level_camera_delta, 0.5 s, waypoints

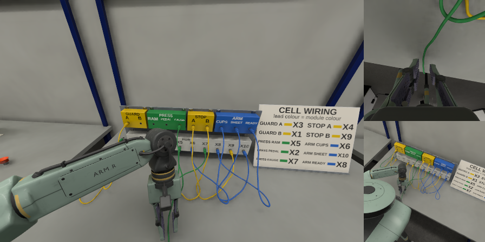R -38 424 169, 8 92 -38, 98 0 19, 24. Base. Camera 481, 0 46 89, 100 0 0

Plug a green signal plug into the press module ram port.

R501529484499500500500
